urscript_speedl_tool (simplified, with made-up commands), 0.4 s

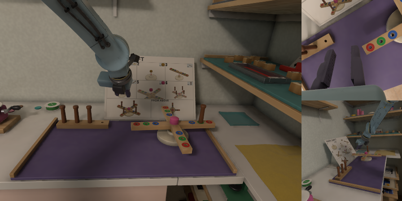R -71 236 635, 12 80 58, 98 0 -21, 29. Camera 418, 2 38 93, 100 -5 0

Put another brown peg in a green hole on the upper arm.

speedl(in_tool([-0.024, -0.228, 0.062, 0.25, 0.00, -0.36]), a=5)
rq_move(152)
